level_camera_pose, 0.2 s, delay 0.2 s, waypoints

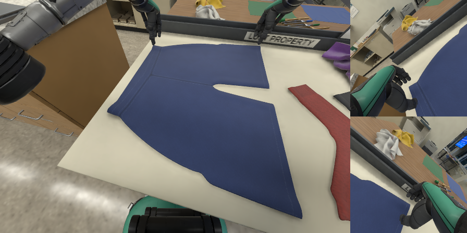R 353 237 546, 0 100 -1, 20 1 98, 50, tips 15 15 124, 21 79 125, 4 79 125, -12 80 122, -28 82 109. L -80 233 535, 0 100 0, -20 0 -98, 50, tips 15 -14 124, 21 -79 125, 4 -80 125, -12 -80 122, -28 -82 109. Base. Head 0 35. Camera 1071, 0 85 53, 100 0 0
R588559386500600499520501598050t500500500i500500500m500500500r500500500l500500500 L480558384500600500480500402050t500500500i500500500m500500500r500500500l500500500 B500500500 E500500

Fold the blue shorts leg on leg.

R588564386500600499520501598050m500499500 L480563384500600500481500402051
